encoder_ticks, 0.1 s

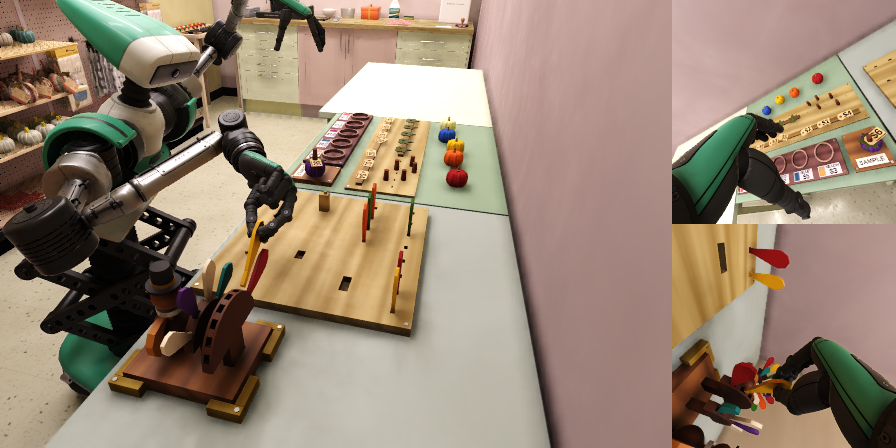R joints 110 80 -70 123 23 -111 5, 499 -500 155, -20 -90 -39, 97 -23 3, 1, tips 15 37 124, 23 53 126, 6 54 125, -10 43 56, -22 42 51. L joints 155 47 -82 91 95 -104 45, 520 196 312, 0 0 -100, -100 0 0, 96, tips 15 12 123, 21 -106 124, 4 -106 125, -13 -107 122, -28 -104 102. Torso joints 86. Base. Camera 602 -1051 502, 2 86 -52, 100 -1 2
3299,2962,1250,3446,2311,786,2107,1,15,37,124,23,53,126,6,54,125,-10,43,56,-22,42,51,3813,2584,1120,3084,3132,869,2560,96,15,12,123,21,-106,124,4,-106,125,-13,-107,122,-28,-104,102,86,0,0,2048

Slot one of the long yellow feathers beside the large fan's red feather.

3295,2974,1253,3450,2316,800,2122,0,17,54,118,21,44,122,6,48,122,-10,43,56,-21,42,51,3813,2584,1120,3084,3132,869,2560,96,15,12,123,21,-106,124,4,-106,125,-13,-107,122,-28,-104,102,86,0,0,2048
